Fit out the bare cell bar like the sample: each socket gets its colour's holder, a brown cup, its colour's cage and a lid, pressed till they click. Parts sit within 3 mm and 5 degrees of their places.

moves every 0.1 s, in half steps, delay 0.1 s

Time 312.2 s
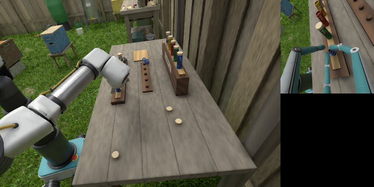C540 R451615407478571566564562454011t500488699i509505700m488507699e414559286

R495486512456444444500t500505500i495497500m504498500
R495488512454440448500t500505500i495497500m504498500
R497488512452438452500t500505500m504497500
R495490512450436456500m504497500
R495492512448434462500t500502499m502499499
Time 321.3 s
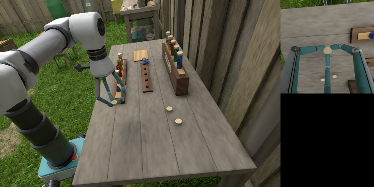C540 R456601365500600500552500585020t500486698i513509699m485510699e425530279

R489456668
R489476674
R488492678
R486502680
R486506680502500498500
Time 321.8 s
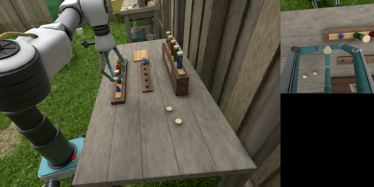C540 R455597398499600499552501585020t500486698i513509699m485510699e438532309

R486508680
R488508678t500531487i457475475m543472474e507500664
R489508676
R489508668
R490508638t500533485i455473472m545471471
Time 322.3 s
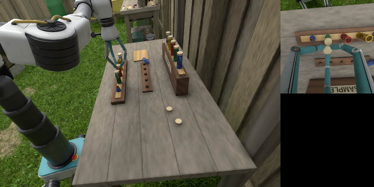C540 R453599432500600500552501585020t500486698i513509699m485510699e440533342

R492504600
R494500558
R497498528
hold
hold
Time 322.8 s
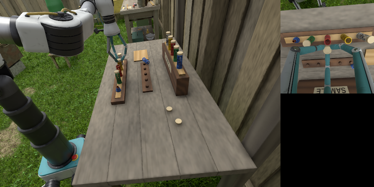C540 R453599445500600500552500585020t500485698i513508699m485510699e438532354

hold
hold
R490506502
R482516501
R476528501
R474534501
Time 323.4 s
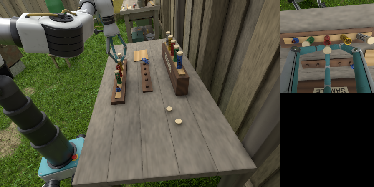C540 R451601445500600500552499585020t500485698i513508699m485510699e437534354

R480534501
R486530501t500533486i454475473m544471472
R494520502
R496514502t500526490i464480481m535477481
Rt500509497i488492495m513492495
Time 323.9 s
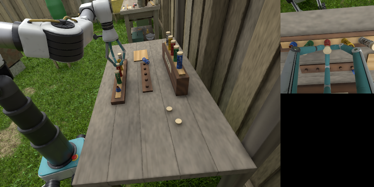C540 R449607445500600500552500585020t500485698i513509699m484509699e436537354

Rt500499500i501499500m501501500
Rt500499500i502500500m500501500
Rt500499500i502500500m500501500
Rt500498500i502501500m499501500
Rt500494500i506503500m496502500
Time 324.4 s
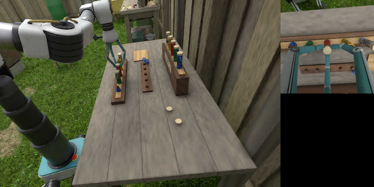C540 R449608445500600500552500585026t500482698i516510699m482511699e436537354

Rt500493501i506503500m495503500
Rm497501500
hold
R498496502
R498490502
R498480502
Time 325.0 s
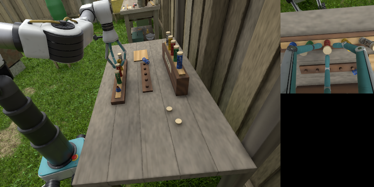C540 R449607445500600500552500585038t500475699i522513699m478513699e436537354

R502466502
R506456500t500503500i498499500m502498500
R510458500t500505500i496497500m504497500
R512468501t500505500m504497500
R510482500t500505500i496497500m504498500
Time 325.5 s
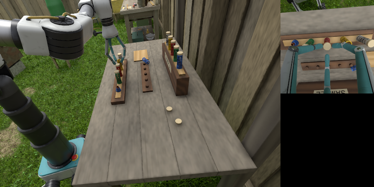C540 R450601445500600500552499585029t500480699i519511699m482510699e437534354

Rt500505500i496498500m504498500
Rt500505500i496498500m504498500
Rt500505500i496498500m504498500
Rt500505500i496498500m504498500
Rt500505500i496498500m504498500
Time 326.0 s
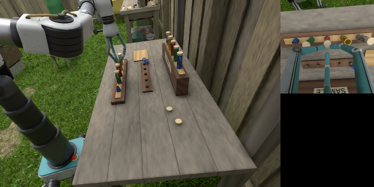C540 R451600445500600500552500585014t500488699i512507699m488507699e437533354

Rt500505500i496498500m504498500
Rt500505500i496498500m504498500
Rt500505500i496498500m504497500
Rt500504500i496498500m504497500
Rt500503500i496497500m504497500
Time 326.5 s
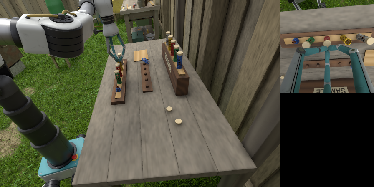C540 R451600445500600500552500585001t500495700i506504700m494504700e437533354

Ri496497500m505497500
Rt500504498i496497498m505497498
Rt500507498i494496497m507496497
Rt500507498i494496497
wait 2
R490506500e502498500
R484512499
R482522499
R486528499
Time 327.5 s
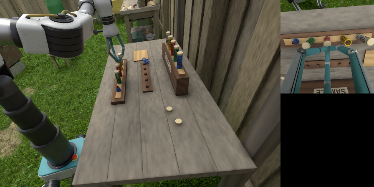C540 R450601445500600500552499585000t500496700i505504700m495504700e437534354

R492532500m506496497
R496534500t500505497
R496532498t500505498
R496536498498500502500t500510496i488493495m511493495
R498536498t500515494i482489492m518489492
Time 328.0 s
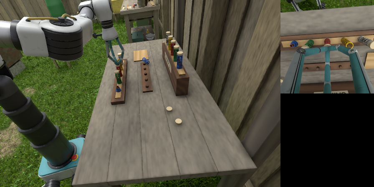C540 R449605445501600501552499585000t500496699i505504699m495504699e437536354

R498534498t500515494
hold
hold
hold
R496524498
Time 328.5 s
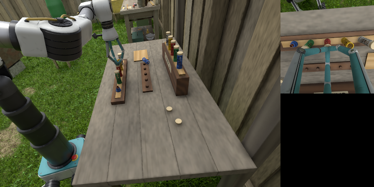C540 R449605445501600501552499585000t500497698i504504698m496504698e437536354

R496512498
R496488498
R496464498t500514495
R496448500t500506498i491494496m509494496
R496440500t500490500i506502499m494502499
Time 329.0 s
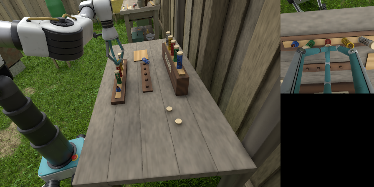C540 R449602445500600500552500585000t500497699i505504699m495504699e437534354

R496458500t500479501i516508501m484508501
Rt500480501i516509501m483509501
hold
hold
Rm499501500
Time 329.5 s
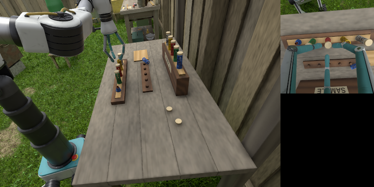C540 R449597445500600500552500585038t500474700i521512699m478513699e438532354

hold
hold
B505504504
B515512511
B526521519
B535529526
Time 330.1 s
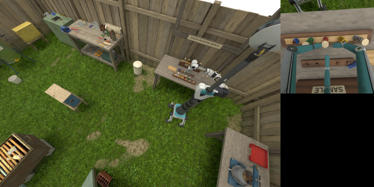C563 R713875540500600500452500588038t500474700i521512699m478513699e784810486

B542535531
B547538535
R495498498 B549540537
B549539538
B547537535
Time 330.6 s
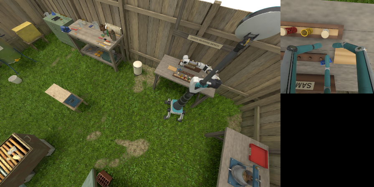C563 R680875568500600500441501581038t500474700i521512699m478513699e759810523

B542533531
B534527526
B525520520
B515512512
hold
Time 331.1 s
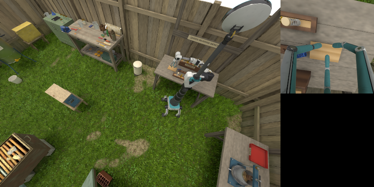C563 R657875584501600499434501575038t500474700i521512699m478513699e741810546

hold
hold
hold
hold
hold
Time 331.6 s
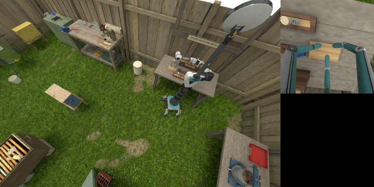C563 R658875584500600500434500575038t500474700i521512699m478513699e741810546

hold
hold
hold
hold
R512504500497494499500
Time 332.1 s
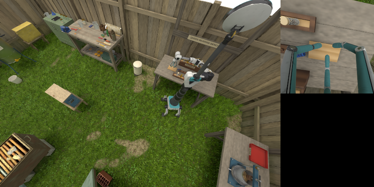C563 R658875584500600500434500575038t500474700i521512699m478513699e741810546

R532510505494486501500
R570524512483472502500
R604536518476458506500
R632548523470446507500
R647554526467440511500
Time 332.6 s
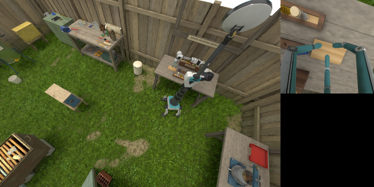C563 R671880586499599489421506561038t500474700i521512699m478513699e750812545

R652556528467438514500
R654556527467438518500
R651554526468440520500
R643552524469444522500e518502495
R615542519476454518500
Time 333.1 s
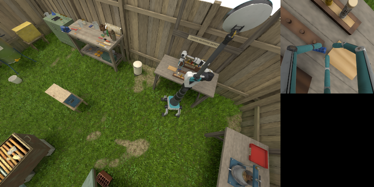C563 R701891590497594466403505524038t500474700i521512699m478513699e760814542

R583530514483466514500
R547516506
R522506502496490505500
hold
R501498497500498500500
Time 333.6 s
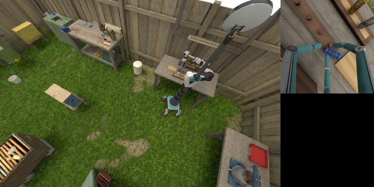C563 R712895591496591458400499509038t500474700i521512699m478513699e760814542

hold
hold
R499512498
R497528499
R497544499
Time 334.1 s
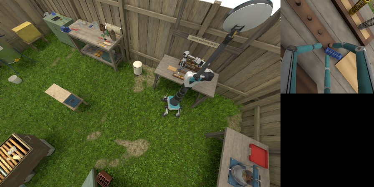C563 R712896591496591458400500508038t500474700i521512699m478513699e760815542

R497552499
R499544498
R498532496
R498518496
hold
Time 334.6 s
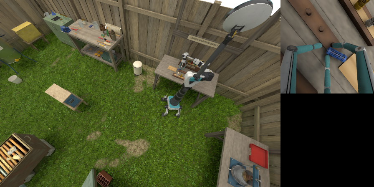C563 R712904591496591458400500508038t500474700i521512699m478513699e756818541

hold
Rt500503500i498499500m502499500
Rt500505500i496498500m504498500
Rt500505500i496498500m504498500
Rt500505500i496498500m504497500
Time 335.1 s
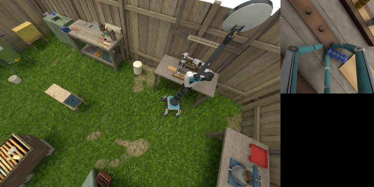C563 R712905591496591458400500508030t500479700i518511699m481511699e756818541

Rt500504500i496498500m504497500
Rt500501499i498499499m502499499
Rt500504498i493496497m507497497
Rt500504498i492496497m508497497
Rt500504499m508497498
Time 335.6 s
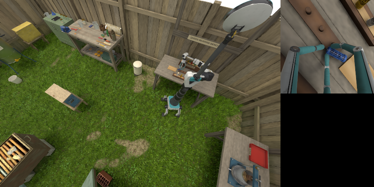C563 R712905591496591458400500508022t500485698i517508699m483508699e756818541

hold
hold
hold
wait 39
R498490496
R497480495500502500500
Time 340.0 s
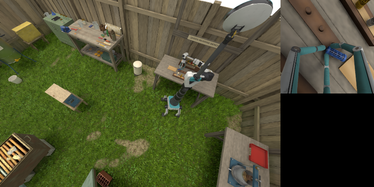C563 R712905591496591458400500508020t500487697i517507699m483507699e756818541

R494456485500506500500
R491436475500512500500
R488430470500514500500e550478495
R490438469499514498500
R492458477
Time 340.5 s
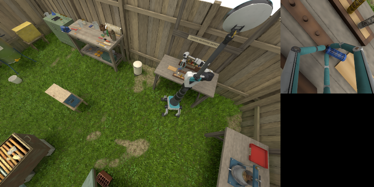C563 R711895588494591459401500515020t500487697i517507699m483507699e764815540

hold
hold
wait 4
R496498497
R495498498
hold
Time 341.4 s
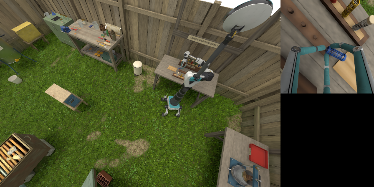C563 R710892586493591458401500517020t500487697i517507699m483507699e766814540

hold
hold
hold
B497499498
B488494490
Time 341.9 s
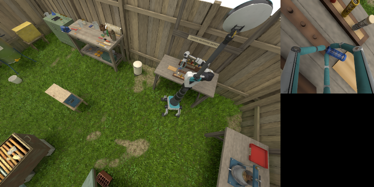C563 R710893586493591458401501517020t500487697i517507698m483507699e766814540

R500496496 B476487480
B464479471
B454474464
B448471458
B445471456
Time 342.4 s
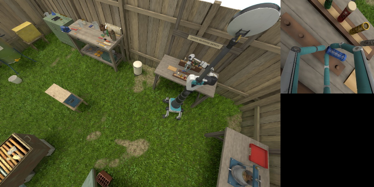C563 R734892562489591459404501528020t500487697i517507698m483507699e785814510

B447473457
B451476461
B459480467
B470485475
B484491486
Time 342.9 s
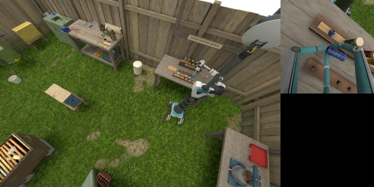C563 R759892529483591462408500540020t500487697i517507698m483507699e801814472

hold
hold
R496498502500500500500
hold
R503496494
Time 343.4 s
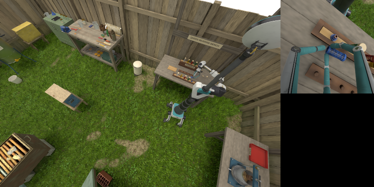C563 R759892529483591461409500541020t500487697i517507698m483507699e802814470

hold
hold
hold
hold
hold
R498494496500508500500
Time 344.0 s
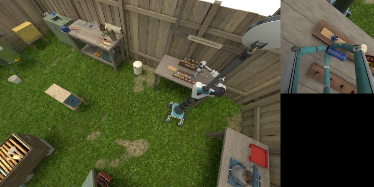C563 R760892528483591462409500541020t500487697i517507698m483507699e803815470

R497490495502518499500
R495484491500538500500
R492478486500558500500
R493474483496574502500
R492470482495582503500
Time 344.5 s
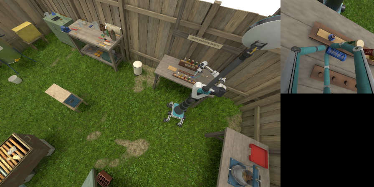C563 R758890527474591467422500563020t500487697i517507698m483507699e809816464

R491468480489586506500
R491468480487586509500e563506436
R491468480483586511500
R491468480480586513500
R489470481475584516500
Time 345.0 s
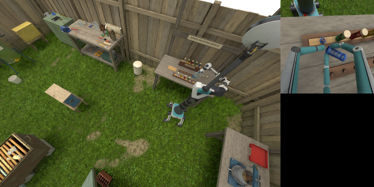C563 R756884525454587481469504595020t500487697i517507699m483507699e821817452

R489472481472584520500
R490476482469580522500
R490482482465578524500
R489490481463576527500
R489496481461574528500e533512432
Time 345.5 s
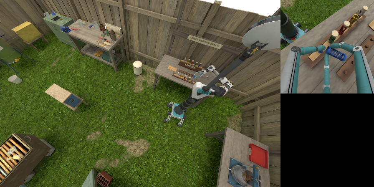C563 R753879522436576495520524595020t500487697i517507699m483507699e829820439

R489502481457572530500
R489502481454570532500
R488502482451566536500
R489504481450562537500
R488504482447558541500
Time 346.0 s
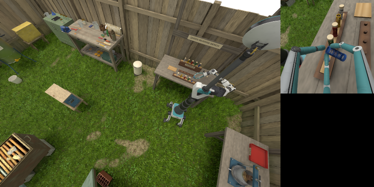C563 R750879520421561507550557566020t500487697i517507699m483507699e834823427

R488504482445556542500
R488504482443552545500
R488504482441548546500
R489504483441544546500
R490504485443538545500e500518470
